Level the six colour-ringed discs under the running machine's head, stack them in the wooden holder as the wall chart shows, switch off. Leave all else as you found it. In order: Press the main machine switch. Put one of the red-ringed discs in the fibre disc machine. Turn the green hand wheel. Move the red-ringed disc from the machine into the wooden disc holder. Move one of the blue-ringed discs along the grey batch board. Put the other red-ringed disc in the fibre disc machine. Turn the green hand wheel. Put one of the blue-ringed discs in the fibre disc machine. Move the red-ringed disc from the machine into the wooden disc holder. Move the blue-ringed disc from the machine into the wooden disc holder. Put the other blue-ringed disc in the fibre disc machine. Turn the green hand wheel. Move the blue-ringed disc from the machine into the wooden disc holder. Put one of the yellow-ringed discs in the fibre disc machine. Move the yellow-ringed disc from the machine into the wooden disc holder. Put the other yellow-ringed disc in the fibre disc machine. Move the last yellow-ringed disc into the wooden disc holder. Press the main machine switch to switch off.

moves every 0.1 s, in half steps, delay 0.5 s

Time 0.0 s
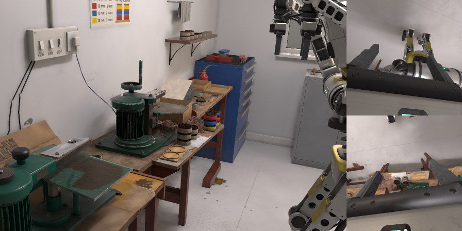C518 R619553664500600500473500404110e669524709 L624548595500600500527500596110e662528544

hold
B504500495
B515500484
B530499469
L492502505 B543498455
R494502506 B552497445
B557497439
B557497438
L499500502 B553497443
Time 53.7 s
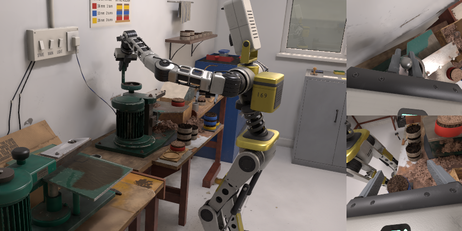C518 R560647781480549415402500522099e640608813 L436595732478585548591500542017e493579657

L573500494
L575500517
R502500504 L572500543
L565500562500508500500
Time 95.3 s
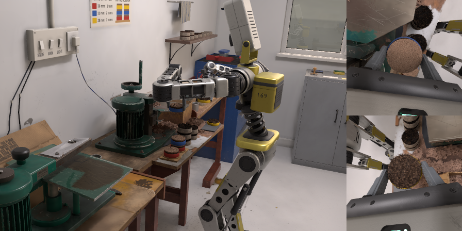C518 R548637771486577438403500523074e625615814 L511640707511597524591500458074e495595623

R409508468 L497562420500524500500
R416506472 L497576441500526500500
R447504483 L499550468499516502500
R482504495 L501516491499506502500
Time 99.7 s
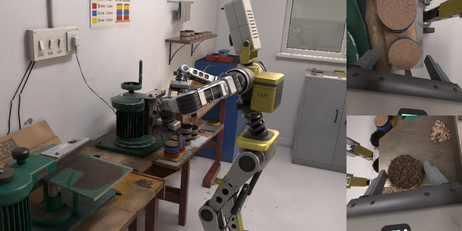C518 R511642758484568429402500522084e589625803 L507663665517597519573500432099e520594588

R499498497464500508500 L501482510
R499500494464500508500
R500500496462500507500
R499500497462500507500
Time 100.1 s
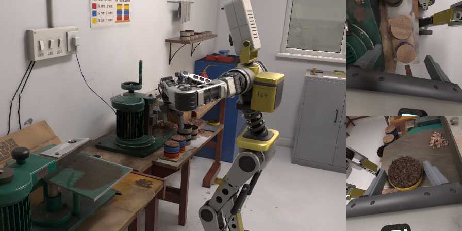C518 R511641758480544413402500522084e593632800 L508642673517597519573500432099e515592592

R497500498467500507500
R487500501480504506500
R475500506493510503500
R455500512500520500500
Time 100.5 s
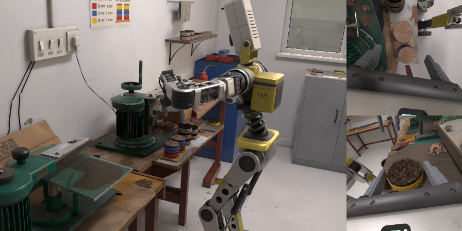C518 R511641757478517404402500522084e593638794 L508640674518597519573500432099e514592593

R437500517500526500500
R430500524500528500500
R430500529501530498500
R433500531500530500500
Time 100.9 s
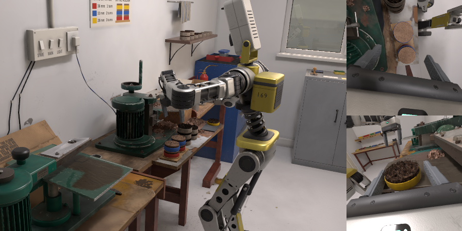C518 R508641757474500403403500526084e592641790 L508640674518597519573500432099e514592594

R435500535500530500500
R437500540500530500500
R449500536500526500500
R496500500500502500500e501496506
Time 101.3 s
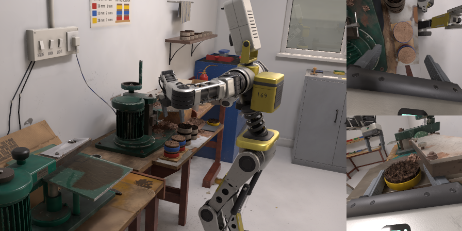C518 R494641762455500411411500545084e587640788 L508640674518597519573500432099e514592593

R544498464500480500500
R568500453500470500500
R572502454500466500500
R575500457500466500500
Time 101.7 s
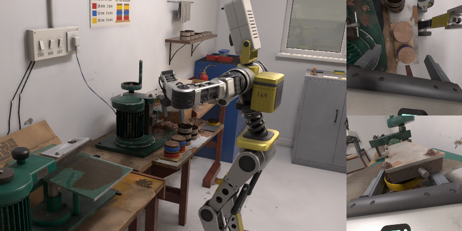C518 R480641770437500422422500563084e582638787 L508640674518597519573500432099e514592593

R576500463500466500500
R579500469500468500500
R575496479503472499516
R551474516512482496500
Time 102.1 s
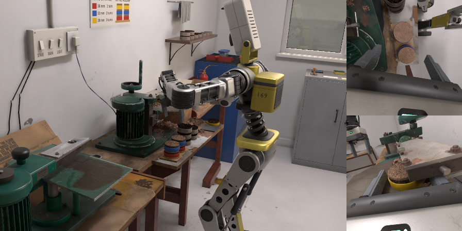C518 R493641761453500412412500547084e587640788 L508640674518597519573500432099e514592593

R531454553523494493500 L500498507500498500500
R545468567528500494500 L502488546500488500500
R575498562528500494500 L504476588500478500500
R589514557528498494500 L506474606500474500500
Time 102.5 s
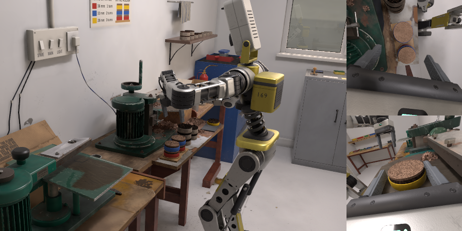C518 R509641755475501403403500525090e593642790 L508640674518597519573500432099e514592593

R591514555527498496500 L505476608500472500500
R590514552525500494500e586462536 L503478606500472500500e449492603
R591516555526500493500e587456531 L505482608500472500500
R591516555528500494500 L505486608502472501500
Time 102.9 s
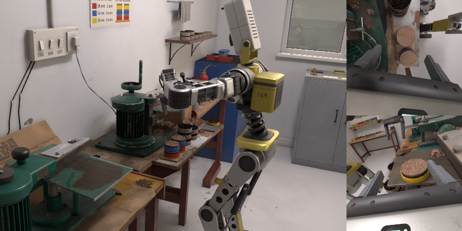C518 R521635767478521405403500523100e602635800 L508637684516597520579500438099e506593602

R589518554528498494500 L505488608502472501500
R587530553528498494500 L505490608500472500500
R580548553528500494500 L505492608500474500500
R567568547528500494500 L505490608502474501500
